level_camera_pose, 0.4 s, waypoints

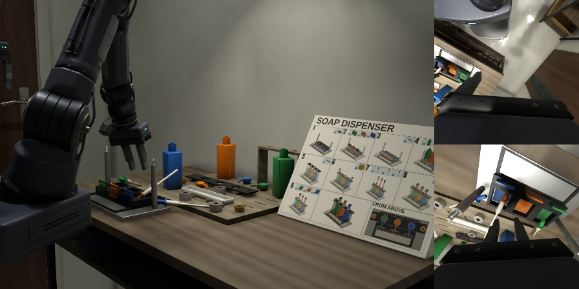R -224 293 1420, 22 96 19, -91 13 40, 31. L -641 68 1445, 0 100 0, -93 0 37, 110. Base. Camera 1192, 0 16 99, 100 0 0
R444573605522596519409513540031 L340517611500600500407500537110 B500500500

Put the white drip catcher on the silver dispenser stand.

R469573608510599509403512480017
